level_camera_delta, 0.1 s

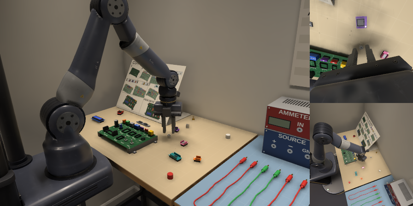R 40 428 910, 0 100 0, 98 0 -21, 26. Base. Camera 1315, -1 32 95, 100 4 0

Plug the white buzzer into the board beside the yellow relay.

R500503500 B500500500
